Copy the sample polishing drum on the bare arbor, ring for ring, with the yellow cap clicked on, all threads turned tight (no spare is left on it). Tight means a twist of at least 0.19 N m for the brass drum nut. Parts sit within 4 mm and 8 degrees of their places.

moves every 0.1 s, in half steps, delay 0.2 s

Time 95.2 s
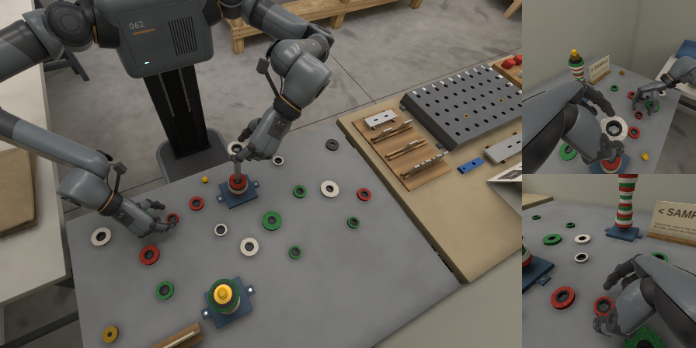C560 R445683318542582539556510418027t517516624i526577625m506544575r487540567e337611363 L497632341445581518516489598024t517481623i526426625m506455564r487458557e552625437

L500534500e501508509
L500542500
L500550500
L500564500
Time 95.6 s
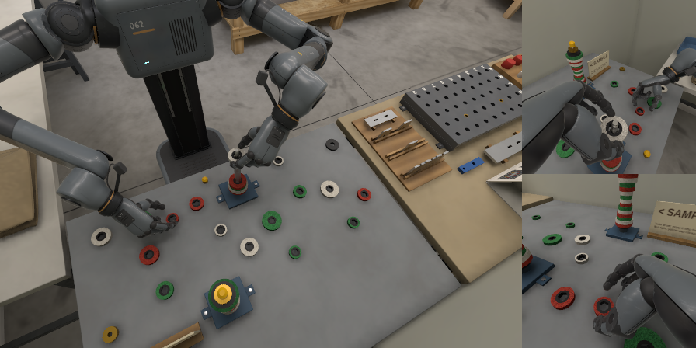C560 R445682318542582539556510418027t517516624i526577625m506544575r487540567e337611363 L497640341445581518517489598024t517481623i526426625m506455564r487458557e552627439

L501570497
L499574498
L499572498
L499570498
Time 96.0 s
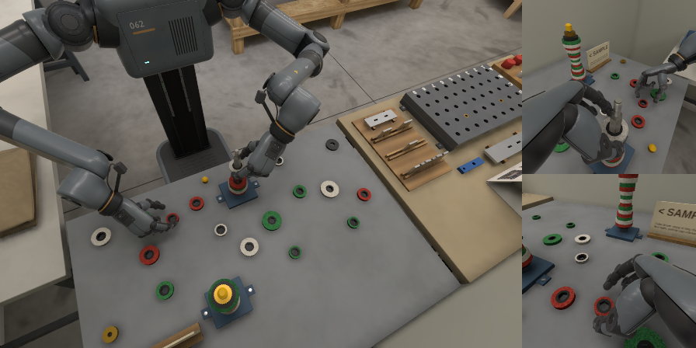C560 R445682318542582539556510418027t517516624i526577625m506544575r487540567e337611363 L498654341445581519517489598024t517482623i526427625m506455564r487458557e551632441

L501562497
L499544498
L500524500t502494500i500505500
L500510500t501498500i500501500
